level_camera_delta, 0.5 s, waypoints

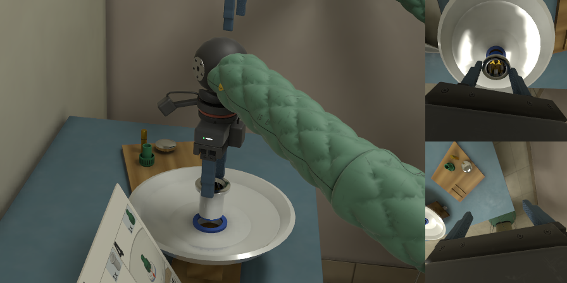R 77 452 1462, 0 100 0, 26 0 97, 110. L 37 589 979, 0 100 0, 26 0 96, 60. Camera 765, 3 47 88, 100 -6 0

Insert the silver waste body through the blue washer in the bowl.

R501500499500500500500 L499516500500500500495
